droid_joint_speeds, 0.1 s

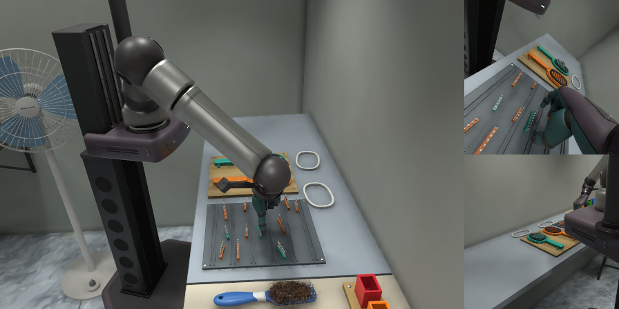R joints 57 62 37 81 -8 72 -131, 457 -188 54, 0 0 -100, -29 96 0, 34, tips 15 13 125, 15 80 125, 6 43 74, -10 40 66, -21 39 60. Torso joints 687. Base. Camera 604 -876 647, -26 83 -49, 96 27 -6

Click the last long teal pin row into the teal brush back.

[0.00, 0.00, 0.00, 0.00, 0.00, 0.00, 0.00, 0.65, 0.000, 0.000, 0.000, 0.000, 0.000, 0.000, 0.000, 0.000, 0.000, 0.000, 0.000, 0.000, 0.000, 0.000, 0.000, 0.000, 0.000, 0.000, 0.00]
